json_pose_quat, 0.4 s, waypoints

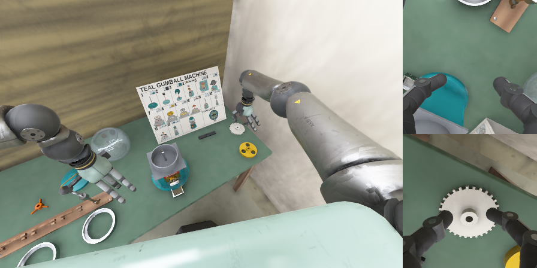R 681 -348 48, 0 0 -100, -64 -77 0, 39, tips 0 -30 145, 23 103 129, 0 27 147, -23 98 133. L 377 280 190, 0 0 -100, 70 72 0, 55, tips 0 38 145, 23 -103 129, 0 -35 146, -23 -102 129. Base. Camera 126 -12 727, 59 -10 -80, -17 -99 0
{"right": {"position": [0.681, -0.348, 0.048], "rotation": [0.002, -0.941, 0.339, 0.001], "gripper": 0.039, "thumb": [0.000, -0.030, 0.145], "index": [0.023, 0.103, 0.129], "middle": [0.000, 0.027, 0.147], "ring": [-0.023, 0.098, 0.133]}, "left": {"position": [0.377, 0.280, 0.190], "rotation": [0.001, 0.375, 0.927, -0.001], "gripper": 0.055, "thumb": [0.000, 0.038, 0.145], "index": [0.023, -0.103, 0.129], "middle": [0.000, -0.035, 0.146], "ring": [-0.023, -0.102, 0.129]}, "base": [0.000, 0.000, 0.000]}

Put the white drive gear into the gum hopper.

{"right": {"position": [0.669, -0.336, 0.037], "rotation": [0.001, -0.941, 0.339, 0.000], "index": [0.023, 0.104, 0.128], "ring": [-0.023, 0.102, 0.129]}, "left": {"position": [0.377, 0.280, 0.189], "thumb": [0.000, 0.037, 0.145], "index": [0.023, -0.102, 0.130]}}
